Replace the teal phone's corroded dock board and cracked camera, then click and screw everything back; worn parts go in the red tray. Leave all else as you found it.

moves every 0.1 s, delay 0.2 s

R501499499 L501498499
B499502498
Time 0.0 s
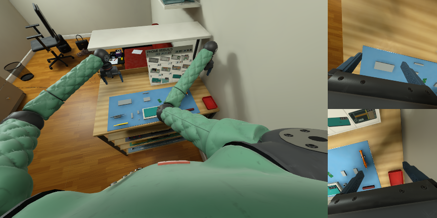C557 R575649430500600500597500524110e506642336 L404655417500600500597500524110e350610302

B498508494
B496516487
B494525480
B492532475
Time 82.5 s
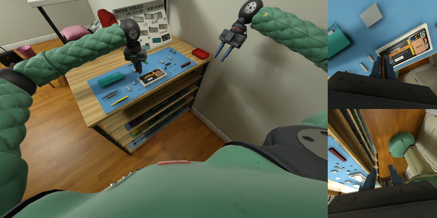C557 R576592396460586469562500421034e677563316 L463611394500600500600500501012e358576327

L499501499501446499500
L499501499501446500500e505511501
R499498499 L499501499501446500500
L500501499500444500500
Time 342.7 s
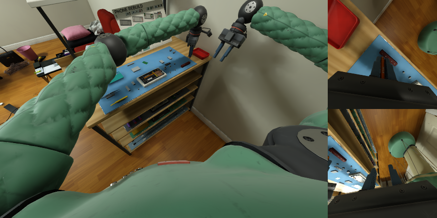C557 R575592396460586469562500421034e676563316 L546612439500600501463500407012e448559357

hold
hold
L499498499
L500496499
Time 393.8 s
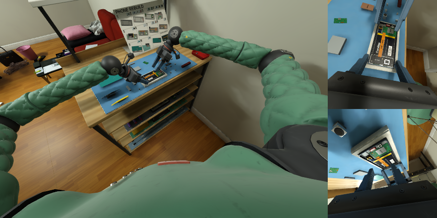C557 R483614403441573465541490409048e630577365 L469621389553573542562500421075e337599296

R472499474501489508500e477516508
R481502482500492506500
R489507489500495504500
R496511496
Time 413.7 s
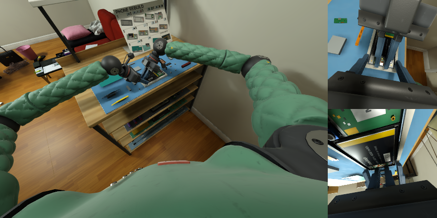C557 R466621387445571456562500422014e616587370 L469621389553573542562500421075e338600296

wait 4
R500499499
R500498499
R500497499
R500496499
R500494499
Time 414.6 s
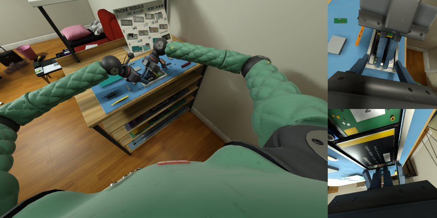C557 R466621387445571456562500422008e616587370 L469621389553573542562500421075e338600296

R499496499
R499497499
R500497499
hold
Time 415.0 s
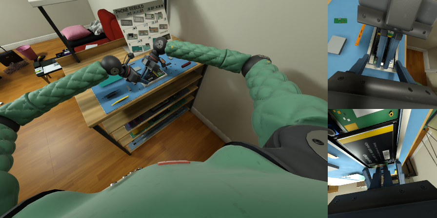C557 R466620387445571456562500422008e616586371 L469621389553573542562500421075e338600296

hold
hold
R500499499500500500507
hold
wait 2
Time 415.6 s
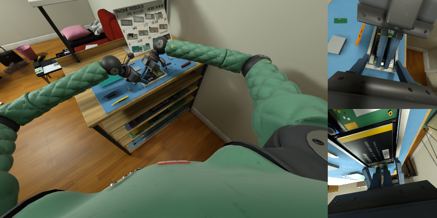C557 R466619387445571456562500422008e616586371 L469621389553573542562500421075e338600296

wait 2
R500492500 L500506499499500501517
R500486500e498493503 L500505499
R504484503500502500500 L500501499
R510486507500505500500 L497495501
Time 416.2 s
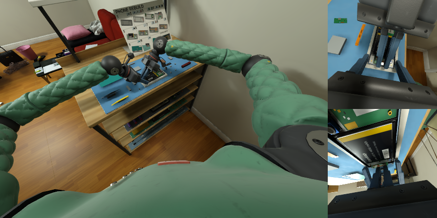C557 R466618387445571456562500422008e616586371 L469621389553573542562500421075e338600296

R521491517500509500500 L494487497
R530495524500513500500 L491480491
R539497530500517500500 L485472485
R543498532500519500500 L482467480
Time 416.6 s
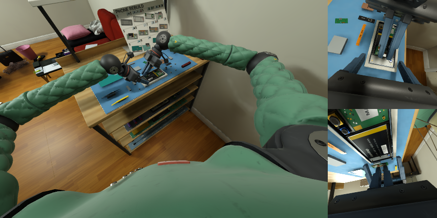C557 R471613390442571460556500417008e621582369 L469619388553574541562500421092e337598295

R545499535500520500500e534492479 L486465475
R544500536501520500500 L493466471500500500494
R545500537501520500500 L499466468
R544499535500519500500 L504469467
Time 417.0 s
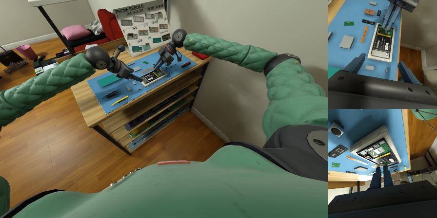C557 R488613405433571477532500405008e638579359 L462607381553574542562500422092e331591290

R544499535500519500500 L505472470500500500494e495486499
R544499535500519500500 L504477475
R545499536501520500500e518492484 L503483481500500500494
R545498535501520500500e515492486 L502488487
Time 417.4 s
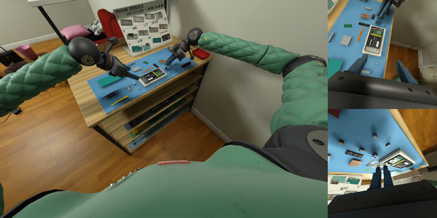C557 R508613421429571498503500400008e650575350 L463593367552574542562501422080e327584287

R545498535501520500500e512494488 L501492491500501500494
R547499536500520499500e511494489 L500495494
R546499536500520499500e509495491 L500497497500500500494
R546498535500520500500e507495493
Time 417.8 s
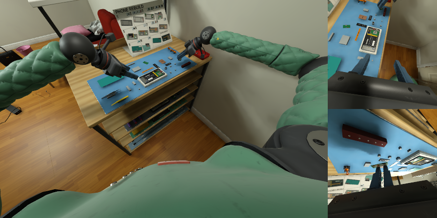C557 R528613437432570519473500404008e659571342 L464588362552574542562501422068e326581287

R547498535501520500500 L500499499500500500494
R547497535501519500500
R545498533500519500500 L499499498500500499494
R542498531500518499500
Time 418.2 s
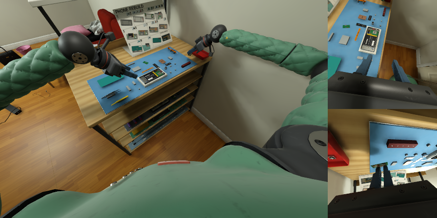C557 R548613453440571538446500416008e664568336 L464587361552574542562501422056e326581287

R535498526501515499500 L499499499500500500494
R527498519501512500500
R517503511500508500500 L500499499500500500494
R508507505500504499500
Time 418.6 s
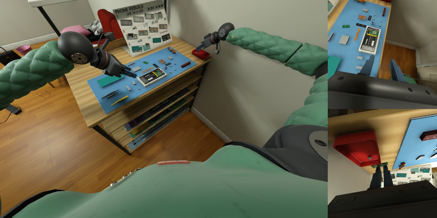C557 R567613467452571552427500432008e666567334 L464587361552574542562500422044e325581287

R503507502
R500504500
R499502499
L499498498
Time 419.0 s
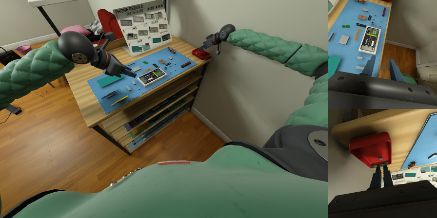C557 R572616471456571555422500438008e665568334 L464587361552574542562500422038e325581287

hold
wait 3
R499497498
hold
hold
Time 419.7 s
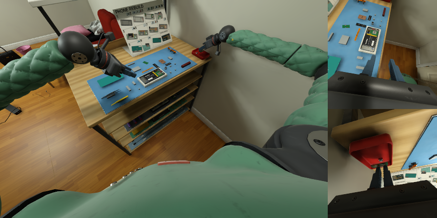C557 R572617471456571555422500438008e665568334 L464587361552574542562500422038e325581287

R499498499
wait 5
R499503498
R499509499
R499513499e494504507
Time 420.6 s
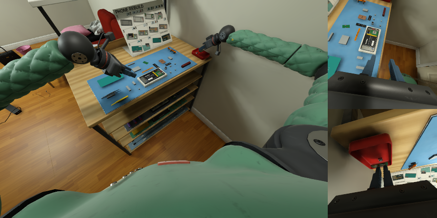C557 R572617471456571555422500438008e665568334 L464587361552574542562500422038e325581287

R500515499
R500512499
R499509498
R499504498
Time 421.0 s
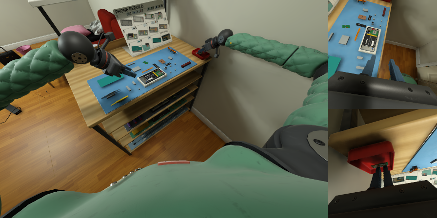C557 R572622471456571555422500438008e665569335 L464587361552574542562500422038e325581287

R499501499
R500500499
hold
hold
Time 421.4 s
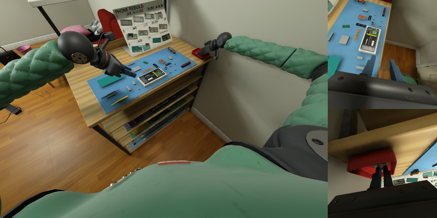C557 R571626470456571555422500438008e665570335 L464587361552574542562500422038e325581287

hold
R499499499500500500512
hold
hold
hold
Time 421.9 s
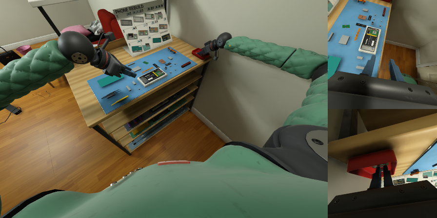C557 R572626471456571555422500438014e665570335 L464587361552574542562500422038e325581287

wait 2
R499492499
R499485499
R497477499500499500500
R494473497500497499494
